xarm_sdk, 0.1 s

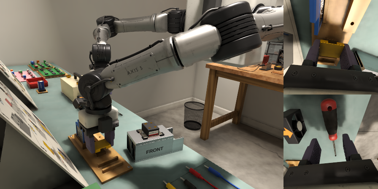R 446 -262 72, 1 0 -100, -98 -19 -1, 52. L 614 49 43, 0 0 -100, -100 0 0, 47. Camera 826 508 368, -58 -74 -34, -80 60 3
right.set_servo_cartesian([445.7, -261.8, 72.2, -179.6, -0.2, -79.0])
right.set_gripper_position(468)
left.set_servo_cartesian([613.6, 48.8, 42.7, -179.8, 0.2, -89.7])
left.set_gripper_position(424)

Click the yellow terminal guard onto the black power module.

right.set_servo_cartesian([454.8, -263.6, 77.1, -179.6, -0.2, -71.5])
right.set_gripper_position(685)
left.set_servo_cartesian([602.4, 54.7, 69.7, -179.8, 0.2, -83.2])
left.set_gripper_position(365)
